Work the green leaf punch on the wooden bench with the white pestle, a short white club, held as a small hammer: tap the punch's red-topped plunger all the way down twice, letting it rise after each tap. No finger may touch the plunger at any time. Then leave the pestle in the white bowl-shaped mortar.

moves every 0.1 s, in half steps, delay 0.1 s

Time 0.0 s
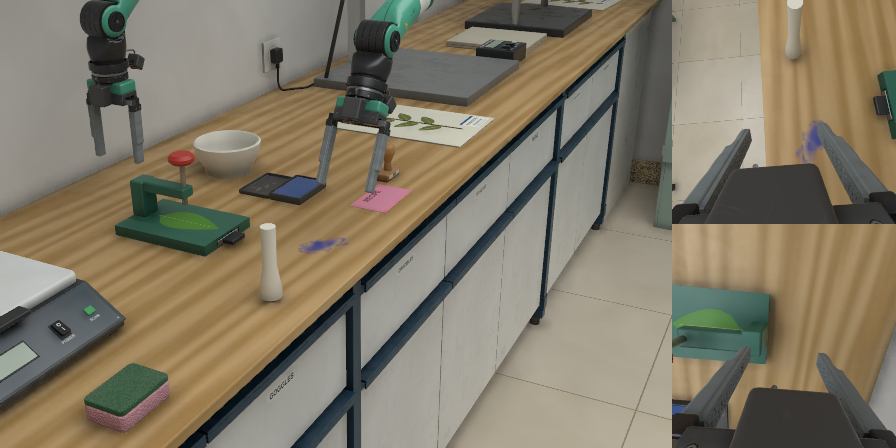C524 R400634643500600500412500547080e423527677 L503632600477588458412500547080e543550674

hold
B500501497
B499502490
B497504480
B495506469
B494509459
B493511449
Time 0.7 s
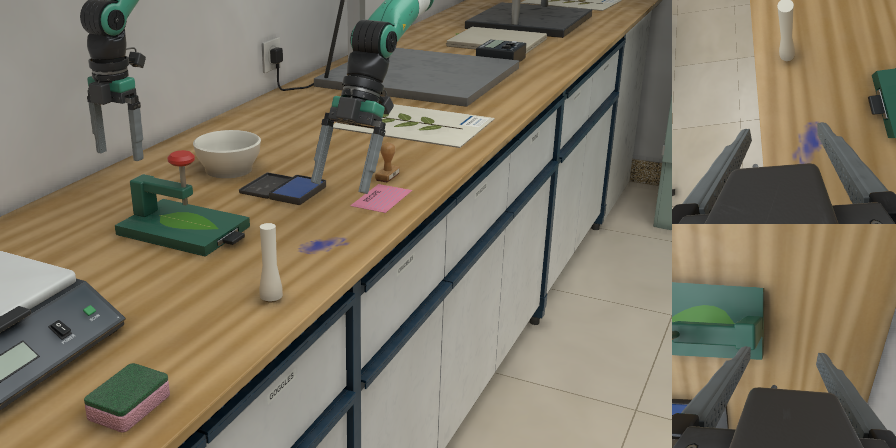C524 R399634648500600500414500552080e424527681 L500632601475588459414500551080e543550672

B491513441
B490514433
B490516426
B490518420
B489519416
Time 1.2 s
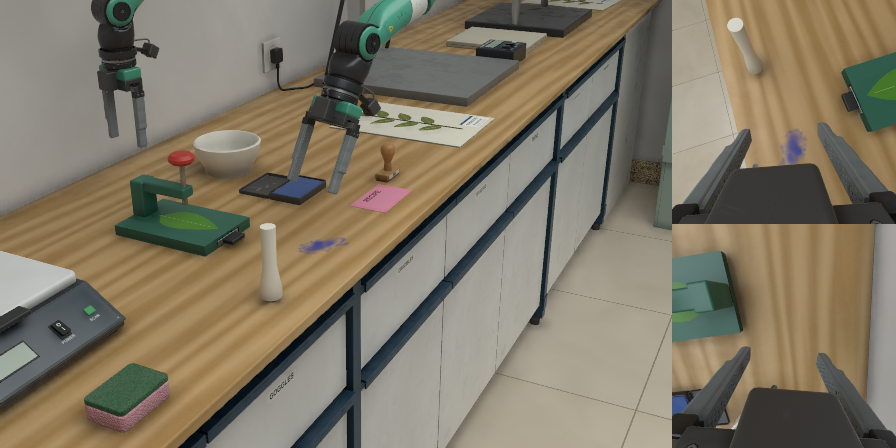C524 R399634671500600500427500568080e430527697 L487633603467588465427500568080e544550664

B488519413
B488519411
B488519411
B488519412
B488519415
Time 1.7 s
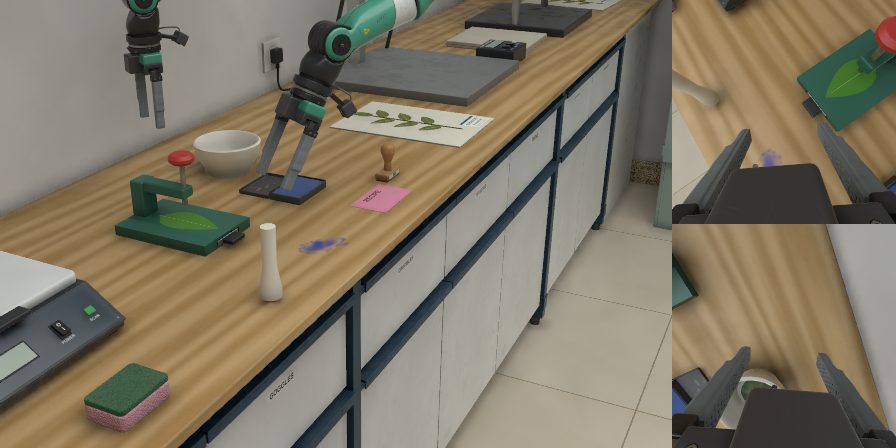C524 R406634701500600500450500587080e444527717 L471633610458588476450500587080e543550652

B489518418
B490517423
B491515429
B491513437
B492512445
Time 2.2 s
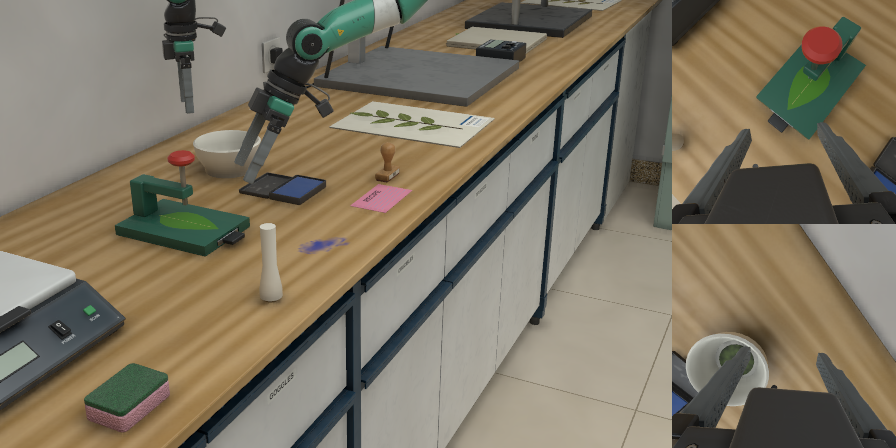C524 R420634726500600500476500597080e461527732 L458632621453588488476500597080e539550641

B493510454
B495508463
B496505473
B498503484
hold
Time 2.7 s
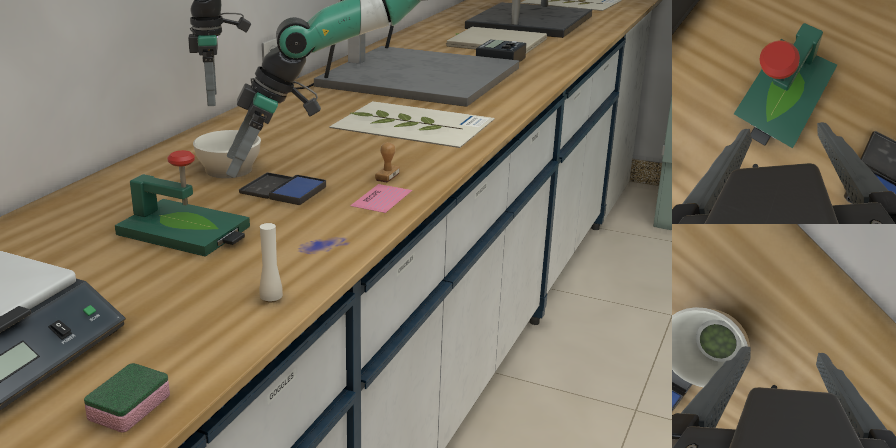C524 R431634738500600500491500600080e472527737 L452632629452588496491500600080e536550636

hold
hold
hold
hold
R500508500e500508500 L500508500e500508500
R500522500e500522500 L500522500e500522500
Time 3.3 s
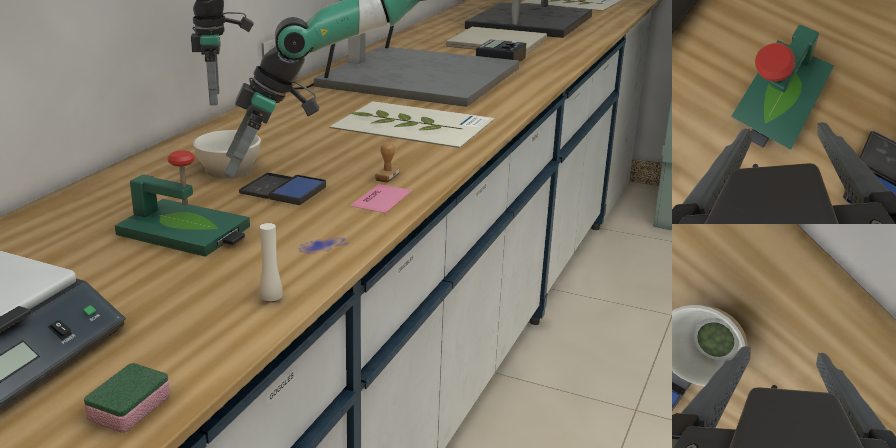C524 R432634739500600500492500600080e473527738 L452632629452588496492500600080e535550636

R500538500e500538500 L500538500e500538500
R500546500e500546500 L500546500e500546500
R500540500e500540500 L500540500e500542500
Re500524500
hold
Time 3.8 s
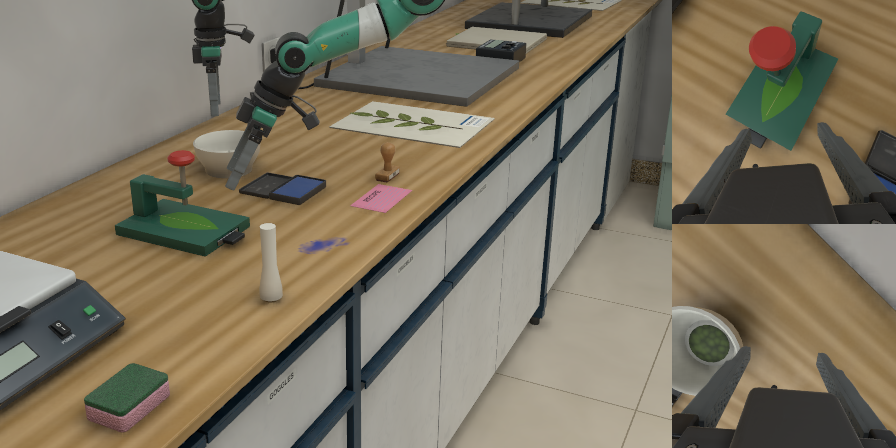C524 R432640739500600500492500600080e473533738 L452639629452588496492500600080e535556636

L500502500
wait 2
L510496477500492504500
L523490452498482506500
L540482419497470512500
L553476398497462514500
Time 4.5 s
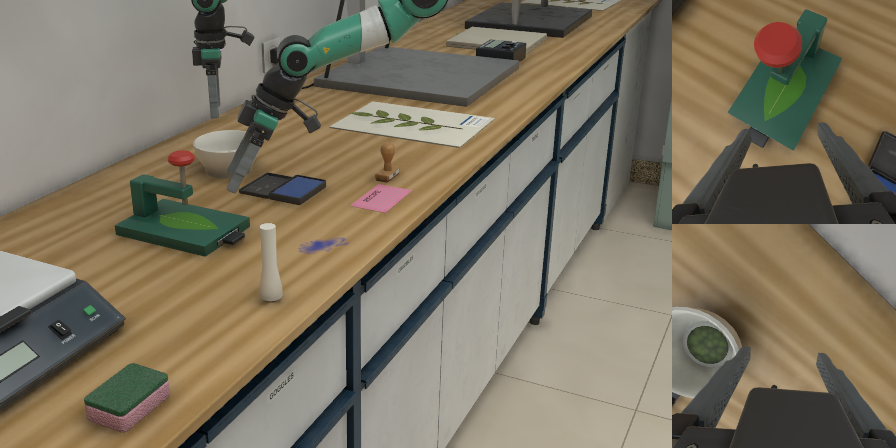C524 R432641739500600500492500600080e473534738 L453639627451587495489500599080e537557636

L560472387495456516500
L562470383495454516500
L562470385493452517500
L562472385491452515500
L562474383489452515500
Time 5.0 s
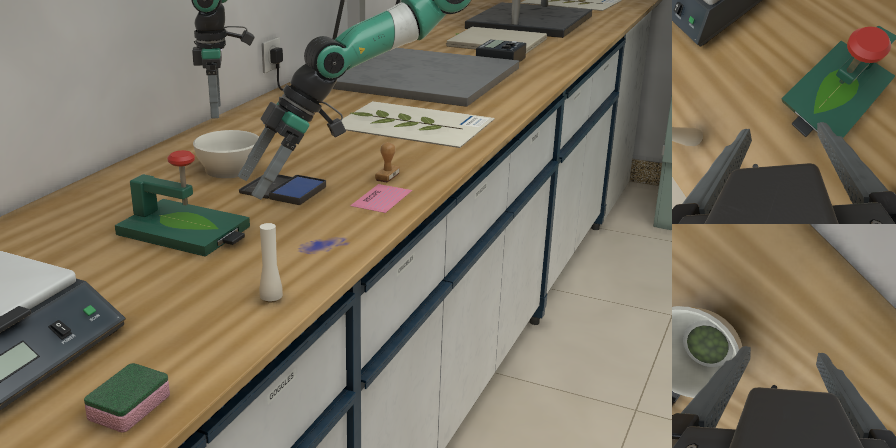C524 R432641739500600500492500600080e473534738 L463634607446582479463499593080e547557641

L559476381489452513500
L557480377489452513500
L555486376489452513500
L547496378491456509500
L536506389492464507500
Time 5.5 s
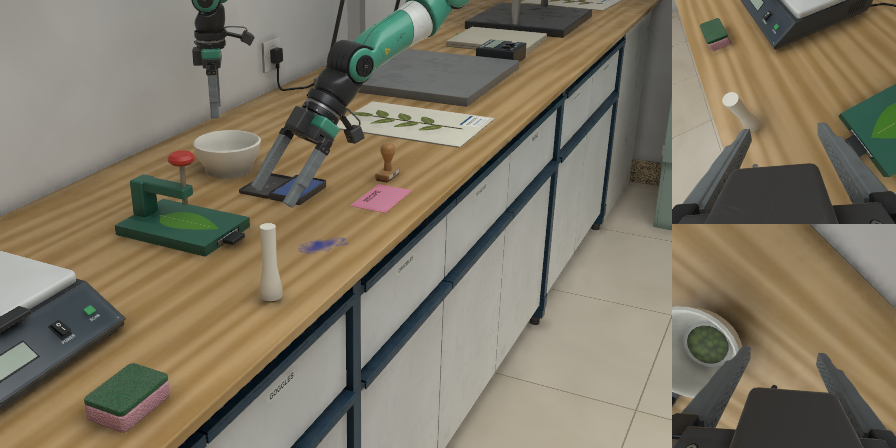C524 R432641739500600500492500600080e473534738 L474630584449575458436499577080e547556646

L522508418494476502500
L513506453498486500500
hold
hold
hold
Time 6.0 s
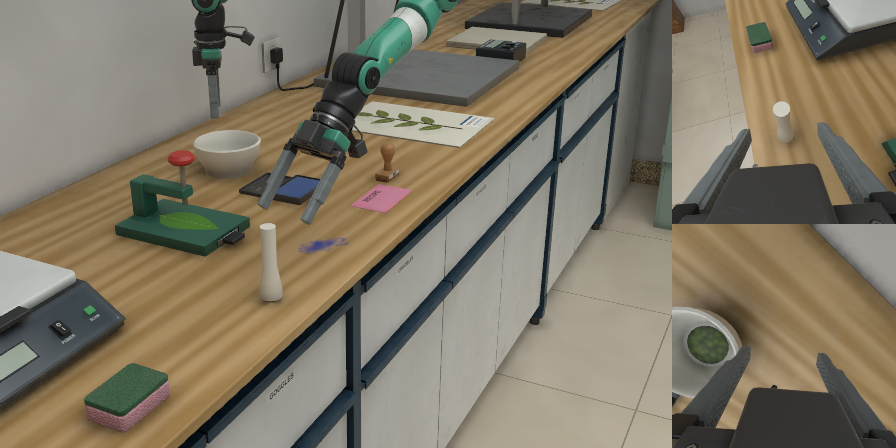C524 R432641739500600500492500600080e473534738 L479631570455572447424500565080e542557643

hold
L485524481498500500476
L469548464
L458566451
L456568449
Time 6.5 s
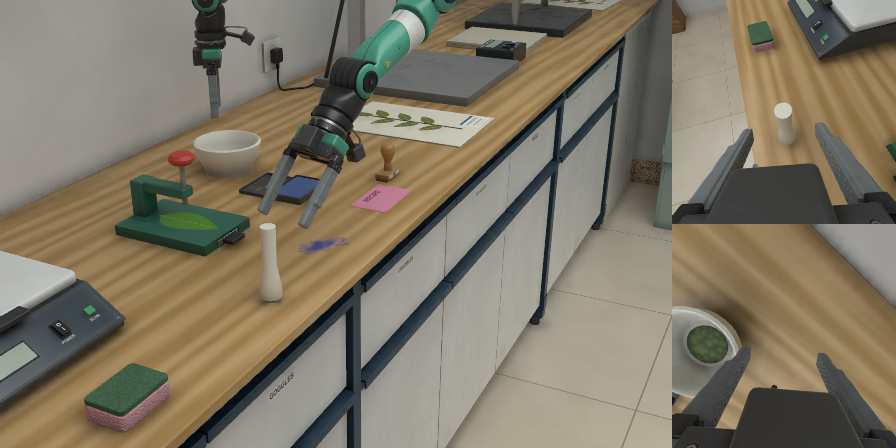C524 R432641739500600500492500600080e473534738 L478633567455572447424500565068e539557640

R500500500 L463558457
L471546464
L482530477
hold
hold
